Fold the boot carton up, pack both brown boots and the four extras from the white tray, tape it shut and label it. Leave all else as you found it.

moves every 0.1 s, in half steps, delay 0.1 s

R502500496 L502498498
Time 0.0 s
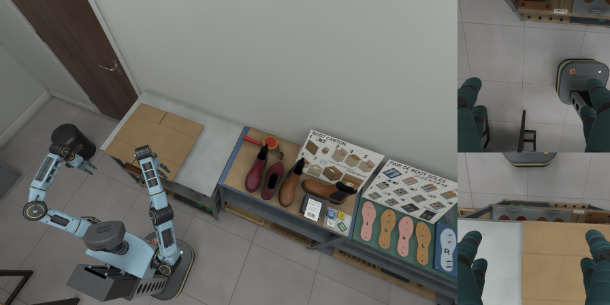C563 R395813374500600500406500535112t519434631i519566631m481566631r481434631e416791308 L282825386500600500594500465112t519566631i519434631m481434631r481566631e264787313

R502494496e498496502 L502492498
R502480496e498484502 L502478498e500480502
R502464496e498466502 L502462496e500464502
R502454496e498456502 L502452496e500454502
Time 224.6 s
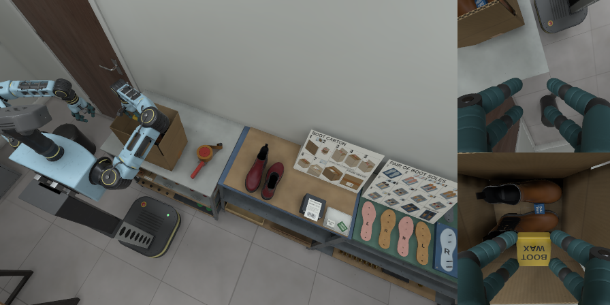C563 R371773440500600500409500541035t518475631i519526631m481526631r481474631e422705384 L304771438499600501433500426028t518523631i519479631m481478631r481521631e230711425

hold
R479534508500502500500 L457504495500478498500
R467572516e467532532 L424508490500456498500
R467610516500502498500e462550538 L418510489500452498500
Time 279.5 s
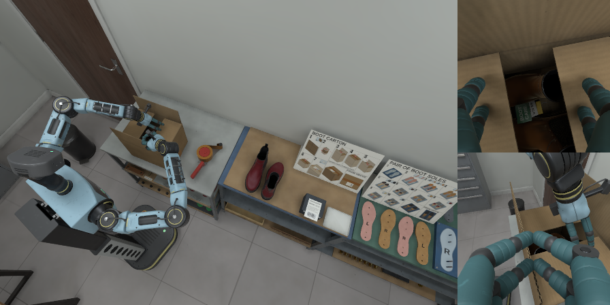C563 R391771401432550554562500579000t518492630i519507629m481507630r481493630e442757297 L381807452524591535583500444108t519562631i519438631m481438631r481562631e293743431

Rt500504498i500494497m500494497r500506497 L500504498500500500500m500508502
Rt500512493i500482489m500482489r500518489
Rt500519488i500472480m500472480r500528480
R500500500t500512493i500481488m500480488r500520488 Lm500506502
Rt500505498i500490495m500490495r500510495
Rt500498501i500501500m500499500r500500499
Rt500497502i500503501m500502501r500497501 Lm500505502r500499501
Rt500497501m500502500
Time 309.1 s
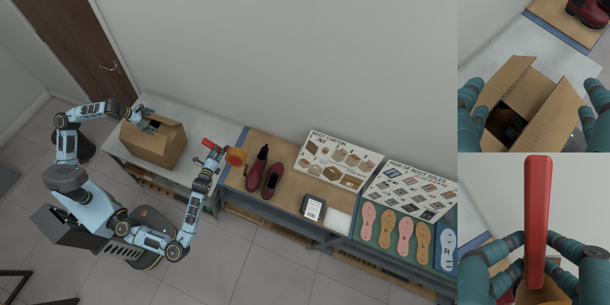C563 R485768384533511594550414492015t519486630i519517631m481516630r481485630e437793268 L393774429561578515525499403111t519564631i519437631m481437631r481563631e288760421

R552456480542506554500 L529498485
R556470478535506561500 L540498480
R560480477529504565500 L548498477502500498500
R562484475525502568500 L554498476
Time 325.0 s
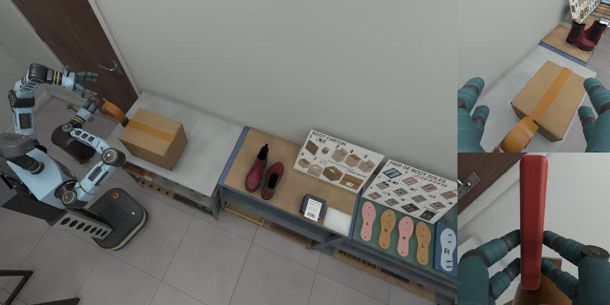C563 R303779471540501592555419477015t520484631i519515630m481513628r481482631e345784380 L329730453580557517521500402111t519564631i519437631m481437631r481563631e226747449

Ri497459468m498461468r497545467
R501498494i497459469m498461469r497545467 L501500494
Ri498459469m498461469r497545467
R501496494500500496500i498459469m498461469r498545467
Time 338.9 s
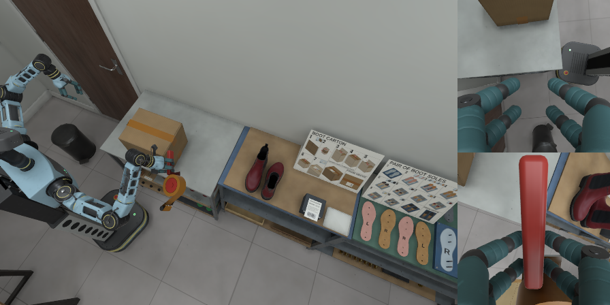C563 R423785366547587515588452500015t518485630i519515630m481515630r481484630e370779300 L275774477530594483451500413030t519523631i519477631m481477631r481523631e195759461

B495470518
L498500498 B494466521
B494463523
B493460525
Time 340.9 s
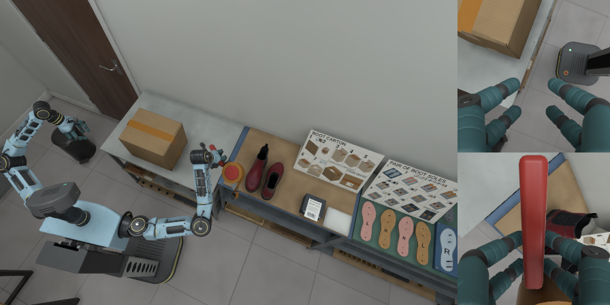C563 R489785379534587536577452542015t518485630i519515630m481515630r481484630e475779297 L306774407535594500498500400030t519523631i519477631m481477631r481523631e245759354

B489429544
B489429543
B489429543
B489430543
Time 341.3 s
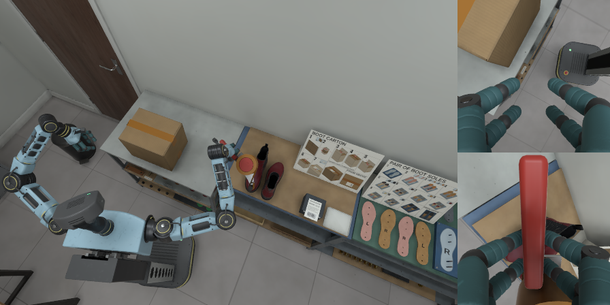C563 R504785388529587540571452551015t518485630i519515630m481515630r481484630e502779304 L320774392534594504511500401030t519523631i519477631m481477631r481523631e265759331

B490431542
Ri499458470 B490432541
B490434540
B490436539
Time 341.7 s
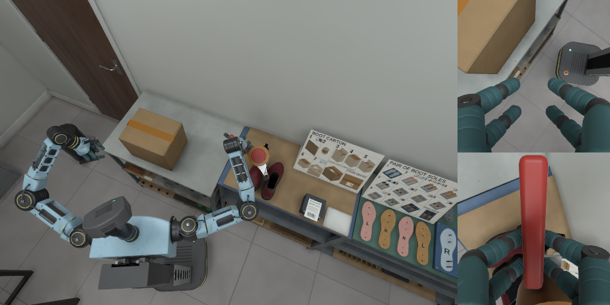C563 R518785399524587543565452560015t518485630i519515630m481515630r481484630e526779315 L335774380533594508523500403030t519523631i519477631m481477631r481523631e288759313

B490439538
B490441537
B491443535
B492445533
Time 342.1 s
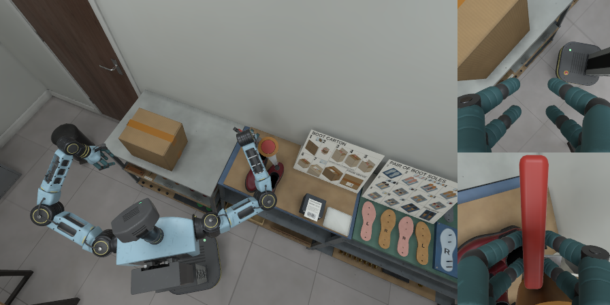C563 R529785409519587546557452567015t518485630i519516630m481515630r481484630e546779327 L349774370532594512534500406030t519523631i519477631m481477631r481523631e310759298

B492449531
B492452529
B492455527
B493458526
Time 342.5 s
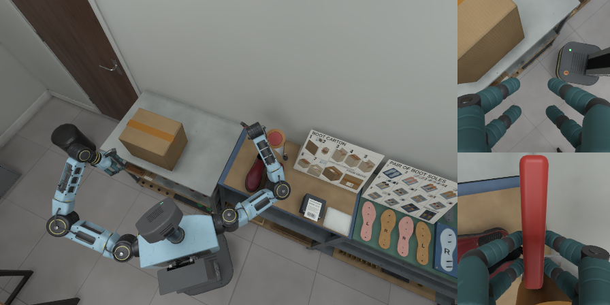C563 R537785418515587547552453571015t518485630i519516630m481515630r481484630e558779335 L361774364531594515542500409030t519523631i519477631m481477631r481523631e324759291

B494462524
B494466521
B494470518
B495473516
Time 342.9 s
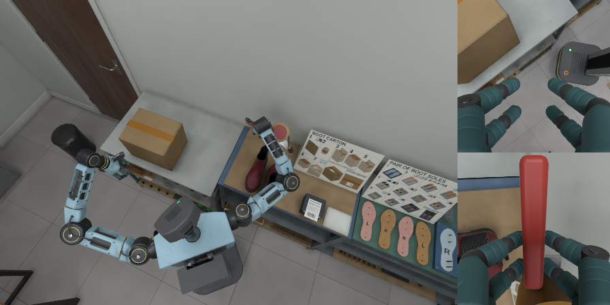C563 R543785427512587548546453575015t518485630i519516630m481515630r481484630e572779347 L372774359530594517549500413030t519523631i519477631m481477631r481523631e342759282

B496477514
B497482511
B498486509
B498490506
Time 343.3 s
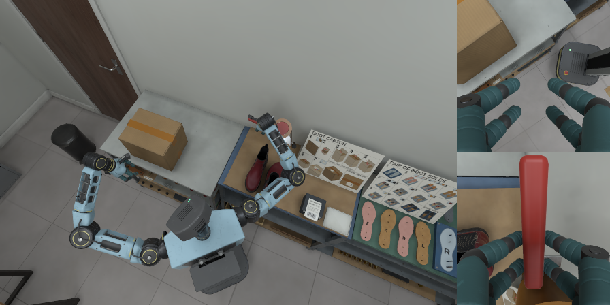C563 R547785431510587548543453577015t518485630i519516630m481515630r481484630e577779352 L378774357529594518552500415030t519523631i519477631m481477631r481523631e350759280

Ri499458470m499459469r499544463 B499494504
hold
hold
hold
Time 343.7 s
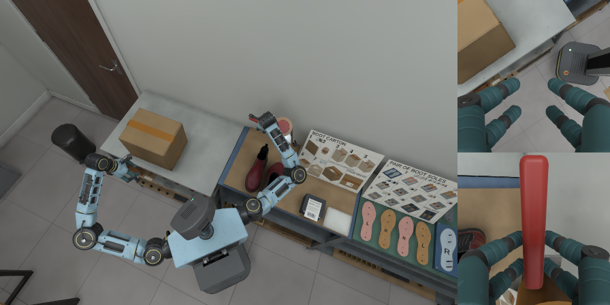C563 R547785432509587548542453577015t518485630i519516630m481515630r481484630e578779353 L379774357529594519553500415030t519523631i519477631m481477631r481523631e352759279

hold
hold
R498502502494500497500
R495508509486500498500
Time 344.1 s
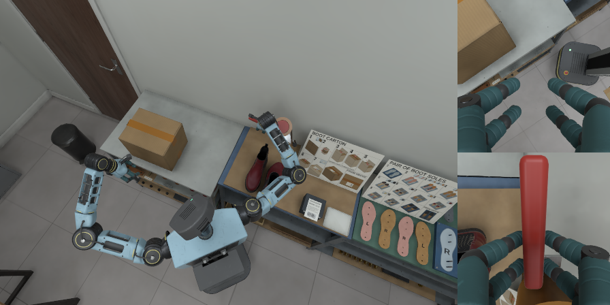C563 R547785432509587548542453577015t518485630i519516630m481515630r481484630e578779353 L378774357529594518553500415030t519523631i519477631m481477631r481523631e352759279

R488522521474498497500
R484534534462498498500
R481546544449496497500
R477558549441496496500
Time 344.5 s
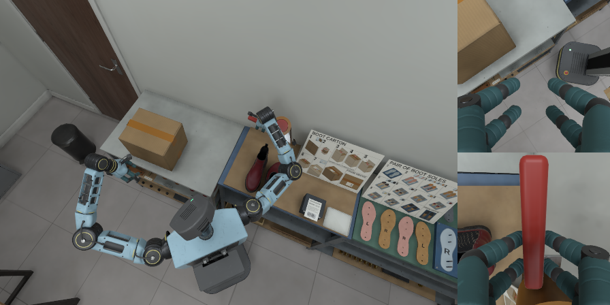C563 R545790436509594533542467584015t518485630i519516630m481515630r481484630e568779363 L378774356529594519553500415030t519523631i519477631m481477631r481523631e352759279

R477570545445496496500e385476571
R480580536453498497500
R488594521470498497500
R493608511482498498500
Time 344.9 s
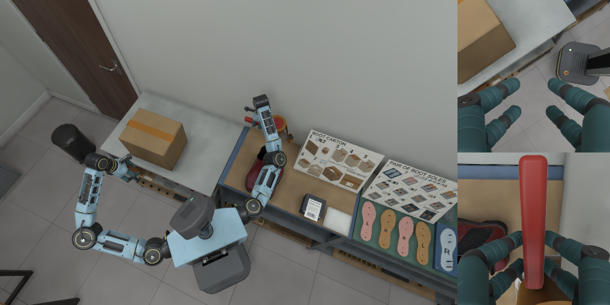C563 R542803444508600502540495592015t518485630i519516630m481515630r481485630e550777374 L378774357529594519553500415030t519523631i519477631m481477631r481523631e351758279

R498620502
R500626500
R502628496
R500628496t501529484i499458470m499458468r499544463
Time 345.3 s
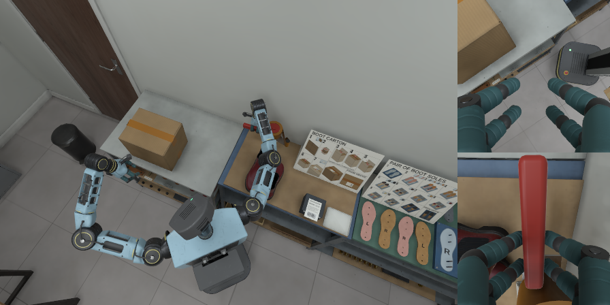C563 R541824445508600496539501592015t518485630i519516630m481516630r481485630e551786373 L379774356529594519553500415030t519523631i519477631m481477631r481523631e351758279

R499622494502500500500
R499614494502500502500
R500598496
R500582496502500502500e497526494
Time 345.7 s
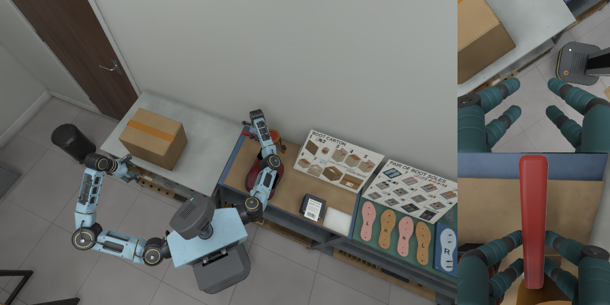C563 R541846445507600497539501592015t519485630i519516630m481515630r481485630e552795371 L378774357529594519553500415030t519523631i519477631m481477631r481523631e351758279

R500560496502500502500e497518494
R502544496505500506500t500523489i499466479m499466478r499536475e504516496
R502526496t500508497i500487495m500487495r500514494e500508498
R500514496t500499500i500501500m500501500r500499500
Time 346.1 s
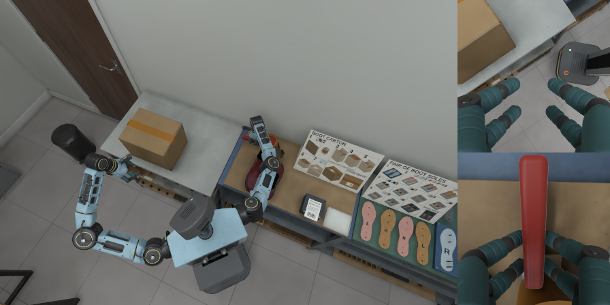C563 R541857445503600498539500592015t519485630i519516630m481516630r481484630e553798370 L378774357529594519553500415030t519523631i519477631m481477631r481523631e352759279

Rt500497500i500503500m500503500r500497500
R500494496t500495500i500504500m500504499r500495500
R500482496500500500500t500486500i500513500m500513500r500486500
R502468496500500502500t500492500i500507500m500507500r500492500
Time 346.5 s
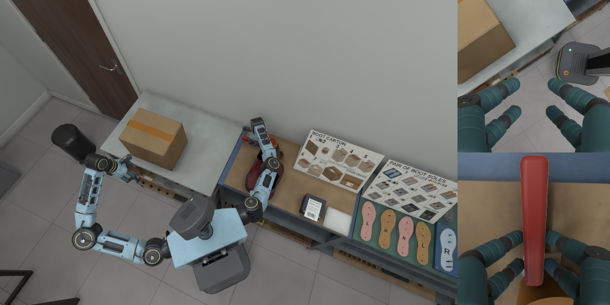C563 R541858445503600499539500592024t519480630i519520631m481520630r481480630e553797370 L378774356529594519553500415030t519523631i519477631m481477631r481523631e352758279

R504452496500500504500t500494500i500506500m500506500r500494500
R504444496502500504500m500502500
R504446496502500504500
R502456496
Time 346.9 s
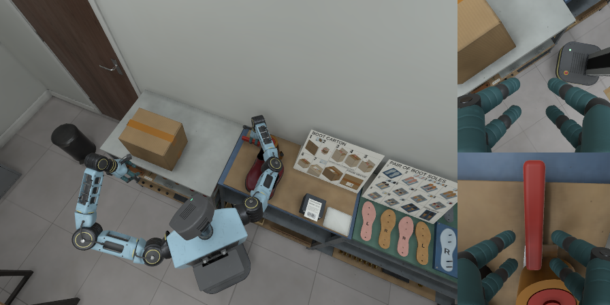C563 R542851445501600500539500592039t519472630i519528631m481528631r481472631e556795369 L378774356529594519553500415030t519523631i519477631m481477631r481523631e352758279

R500472496
R500486496
hold
hold
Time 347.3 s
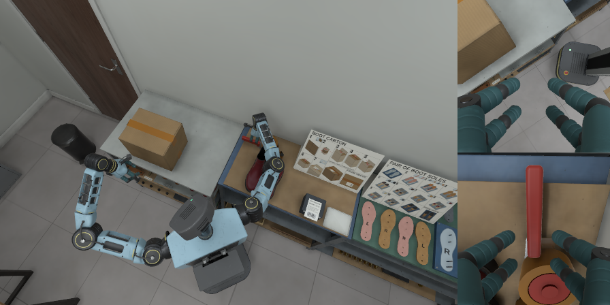C563 R542846445500600500539500592040t519472630i519528631m481528631r481472631e556794369 L378774356529594519553500415030t519523631i519477631m481477631r481523631e352758279

hold
hold
hold
R498498498
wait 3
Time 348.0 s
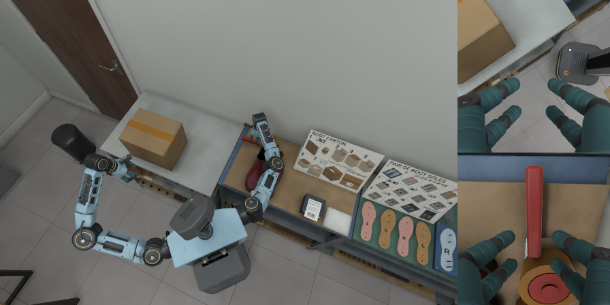C563 R542846445500600500539500592040t519472630i519528631m481528631r481472631e556794370 L378774356529594519553500415030t519523631i519477631m481477631r481523631e352758279

R500484496
R499468492
R501438490
R500410486500502502500
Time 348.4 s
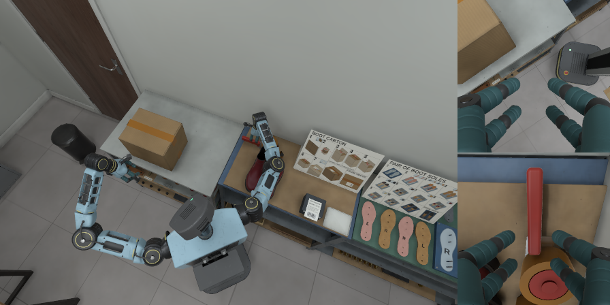C563 R542842444500600500539500592040t519472630i519528631m481528631r481472631e557793369 L378774356529594519553500415030t519523631i519477631m481477631r481523631e352758279

R498382482
R498362480500500502500
R498356482502496502500
R495360487506490503500t500504500i500496500m500496500r500504500
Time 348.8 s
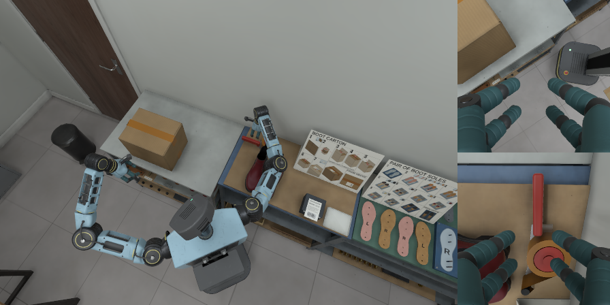C563 R541820442499600501539499592040t519472630i519528631m481528631r481472631e559786369 L378774356529594519553500415030t519523631i519477631m481477631r481523631e352758279

R488374497515480508500
R483390508524470514500i500496500m500496500
R476410519534458516500t500504500i500496500m500496500r500504500e511474491
R471428527544450519500t500502500i500496499m500496499r500504499
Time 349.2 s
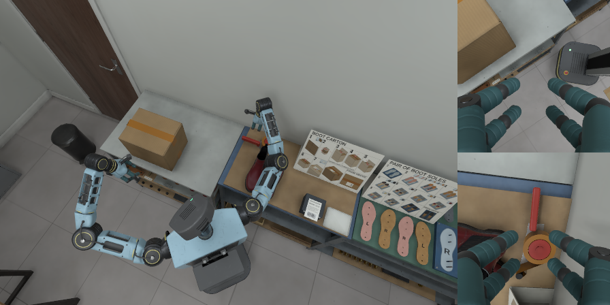C563 R538800443491599513524490596031t519476630i519524631m481524631r481476630e559780369 L378774356529594519553500415030t519523631i519477631m481477631r481523631e352759279

R467442532550446519500t500513496i500480493m500480493r500520493
R468452536556444516500t500503500i500494499m500494499r500506499
R468462538560446514500t500513496i500480493m500480493r500519493
R466472538561446509500t500495503i500509504m500509504r500491504
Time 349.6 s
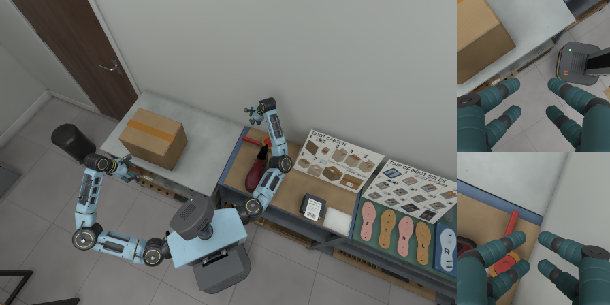C563 R532791450474589537495461592010t519485629i519511628m481511628r481489627e564781366 L378774356529594519553500415030t519523631i519477631m481477631r481523631e352759279

R466482538565450505500
R466490536567452503500i500513504
R469496533563458501500
R473500529556466500500
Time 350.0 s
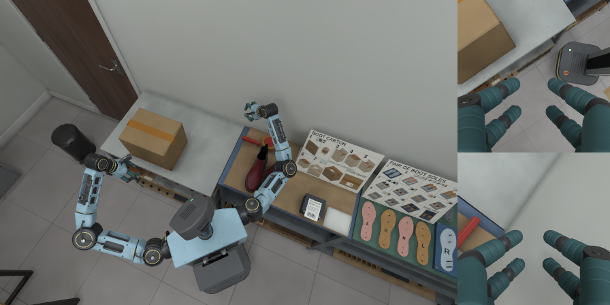C563 R526788458459571558473430566024t519480631i519520631m481520631r481480631e570785361 L378774356529594519553500415030t519523631i519477631m481477631r481523631e352759279

R480502522544476499500m500501500r500499500
R487504513530484501500
R493502507518490500500
hold
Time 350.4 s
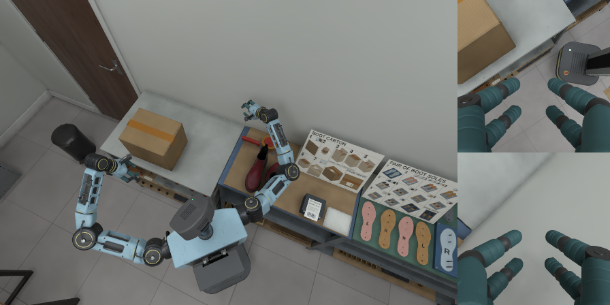C563 R523789461452558566466418547025t519479631i519521631m481521631r481479631e573787358 L378774356529594519553500415030t519523631i519477631m481477631r481523631e352759279

hold
R500500496
hold
hold
B499502494
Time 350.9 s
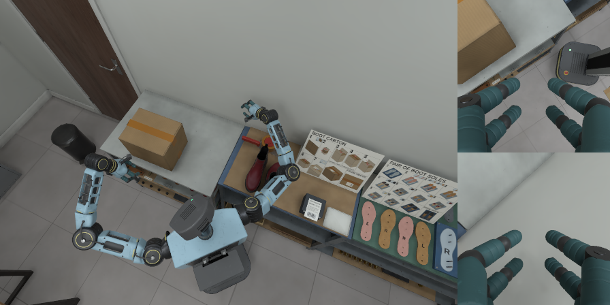C563 R523789461451557566465418545025t519479631i519521631m481521631r481479631e573787358 L378774356529594519553500415030t519523631i519477631m481477631r481523631e352759279

B498507482
B497512469
B496516457
B494520447
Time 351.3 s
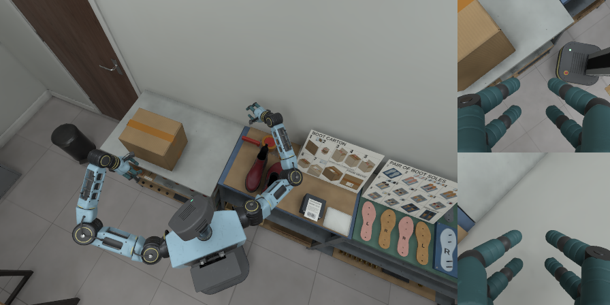C563 R535789454457557570469418548025t519479631i519521631m481521631r481479631e576787347 L382774362531594516546500411030t519523631i519477631m481477631r481523631e349759287

B494524437
B493527430
B493528425
B493529423
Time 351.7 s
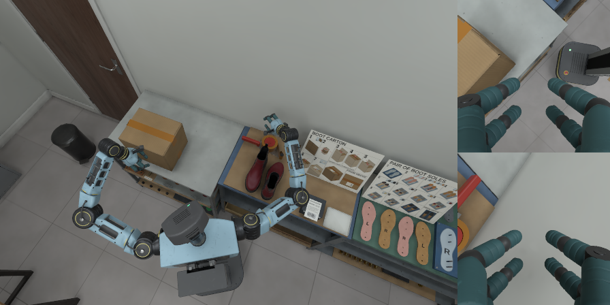C563 R561789432472557577480418553025t519479631i519521631m481521631r481479631e580787319 L393774372533594510527500404030t519523631i519477631m481477631r481523631e345759305

B493529423
B493529424
B494527428
B494525434
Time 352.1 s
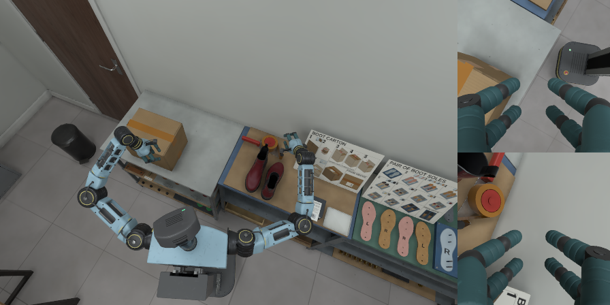C563 R585789402490557582492418556025t519479631i519521631m481521631r481479631e578787288 L407774381534594502505500400030t519523631i519477631m481477631r481523631e346759327

B494522442
B495518452
B497514464
B498509476
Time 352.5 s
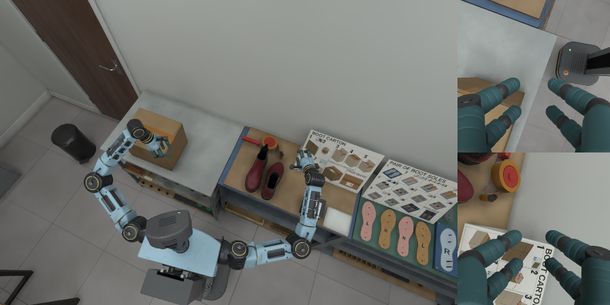C563 R596788380502557582500418557025t519479631i519521631m481521631r481479631e572787268 L417774385534594497490500401030t519523631i519477631m481477631r481523631e349759341

B498504488
B497502491
B495505480
B490510462
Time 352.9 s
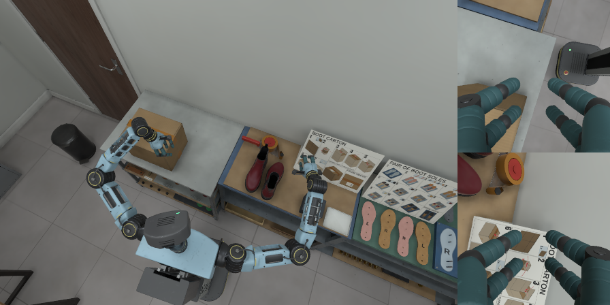C563 R598789375504557582502418557025t519479631i519521631m481521631r481479631e571787264 L420774386534594496487500401030t519523631i519477631m481477631r481523631e350759343

B486514447
B483517438
B482518433
B482518432
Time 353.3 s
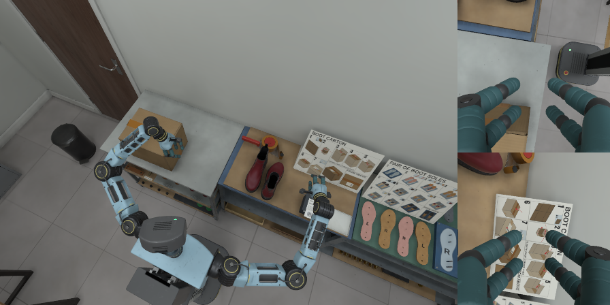C563 R608788339520557580513418555025t519479631i519521631m481521631r481479631e560787234 L435774383533594490468501405030t519523631i519477631m481477631r481523631e358759354

B484517437
B487514447
B490510461
B494506477
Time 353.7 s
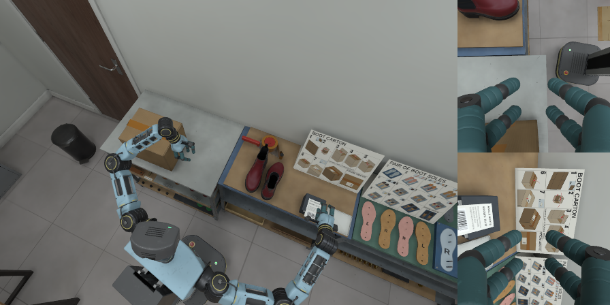C563 R611789308532557576521418553025t519479631i519521631m481521631r481479631e548787212 L447774379531594484454500411030t519523631i519477631m481477631r481523631e367759363

hold
hold
R500500500
hold
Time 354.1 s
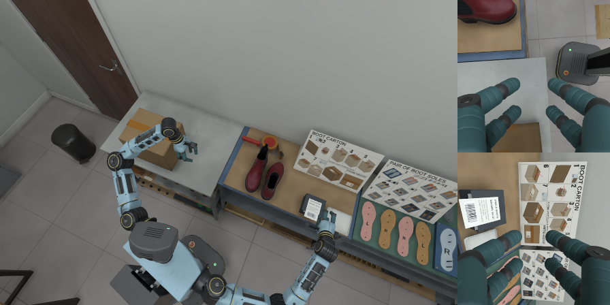C563 R611789305533557575522418552025t519479631i519521631m481521631r481479631e546787211 L448774379530594484452500412030t519523631i519477631m481477631r481523631e368759364

hold
hold
hold
hold
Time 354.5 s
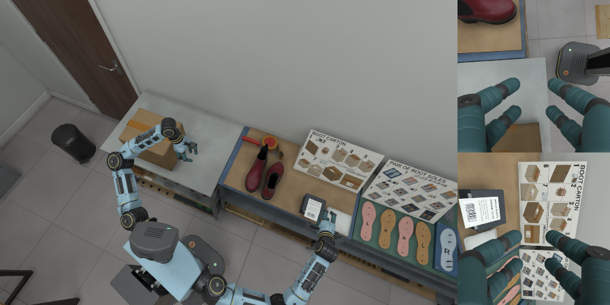C563 R611789305533557575522418552025t519479631i519521631m481521631r481479631e546787210 L448774378531594484452500412030t519523631i519477631m481477631r481523631e368759364

hold
hold
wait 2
Re501516512
R496498500e503534526
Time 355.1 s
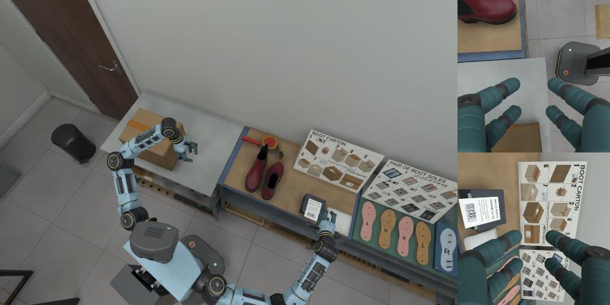C563 R611789305533557575522418552025t519479631i519521631m481521631r481479631e546788211 L448774379531594484452500412030t519523631i519477631m481477631r481523631e368759364

Re502552540
Re499560548
R500500498e496564559
Re493562567
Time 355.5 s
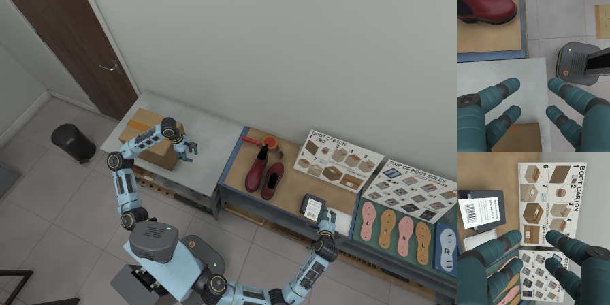C563 R611788305533557575522418552025t519479631i519521631m481521631r481479631e546797218 L448774379531594484452500412030t519523631i519477631m481477631r481523631e368759364

Re490558576
Re485554586
Re484544590
Re485530570
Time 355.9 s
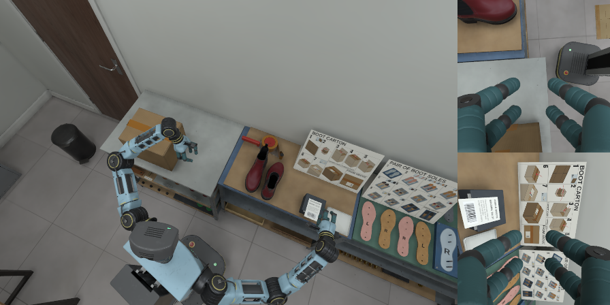C563 R611789305533557576522418552025t519479631i519521631m481521631r481479631e544807231 L448774379531594484452500412030t519523631i519477631m481477631r481523631e368759364

R496498500
hold
hold
hold
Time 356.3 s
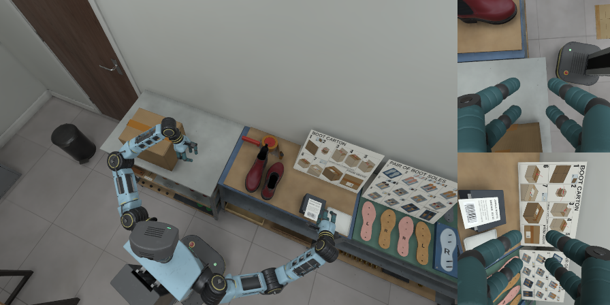C563 R611789305533557575522418552025t519479631i519521631m481521631r481479631e543808236 L448774379531594484452500412030t519523631i519477631m481477631r481523631e368759363

R498498498
R498504498
R498516498502500500500
R496536496504500498500
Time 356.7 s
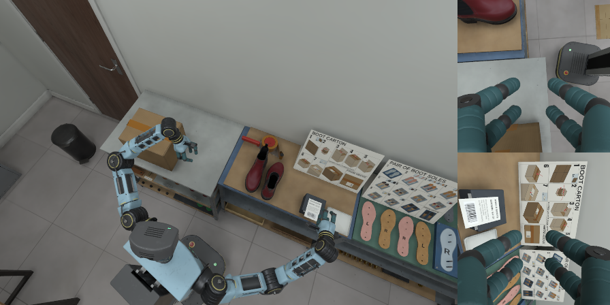C563 R611790305533557575522418552025t519479631i519521631m481521631r481479631e543809235 L448774379531594484452500412030t519523631i519477631m481477631r481523631e368759364

R493562495506500497500
R491590493508502495500
R489614493510502495500
R489630493511502495500
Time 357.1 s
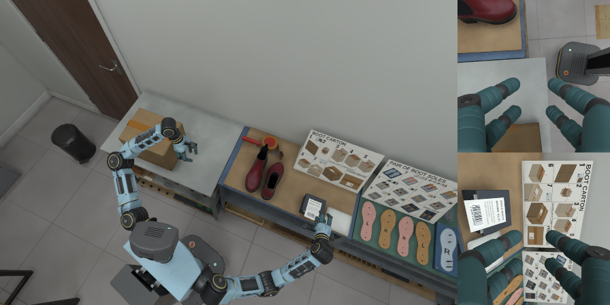C563 R610803304535553578520415549025t519479631i519521631m481521631r481479631e537820231 L448774379531594484452500412030t519523631i519477631m481477631r481523631e368759364

R487638491513500495500
R487638491513502495500
R489626491511502495500e437560491
R491604493508502497500e447544498
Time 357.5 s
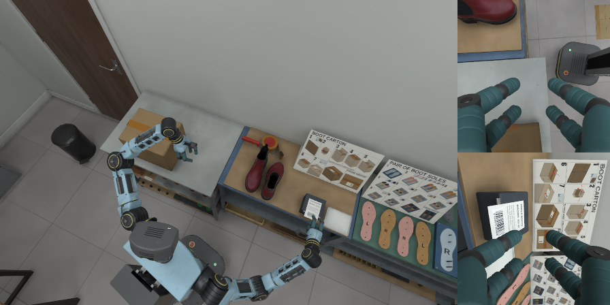C563 R609824304537546581518411542025t519479631i519521631m481521631r481479631e529830227 L448774379531594484452500412030t519523631i519477631m481477631r481523631e368759364

R493576495506500497500
R494550497
hold
hold
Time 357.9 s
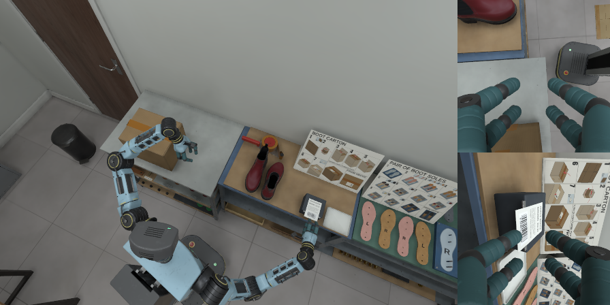C563 R608837303537543582517410539025t519479631i519521631m481521631r481479631e521837227 L448774379531594484452500412030t519523631i519477631m481477631r481523631e368759364

R498500498
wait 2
R498504500506500497500
R498512500513500495500
R498524502523502491500
